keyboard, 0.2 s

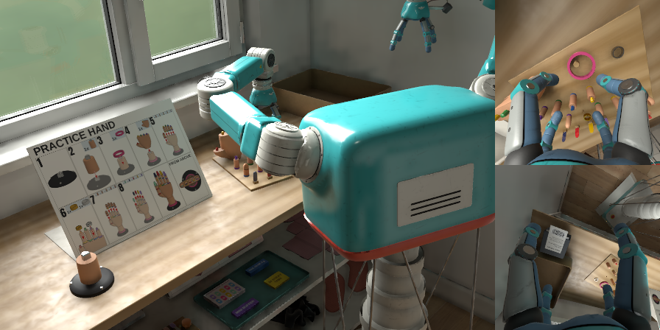R 468 469 1643, 0 100 0, -94 0 -35, 126, tips 0 -73 123, 72 0 123, 0 72 123, -72 0 123. L 9 695 1615, 0 100 -1, 68 1 73, 75, tips 0 44 123, 44 0 123, 0 -44 123, -44 0 123. Base. Camera 797, -3 46 89, 100 7 0

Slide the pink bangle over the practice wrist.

L> d5 f28 w18 q1
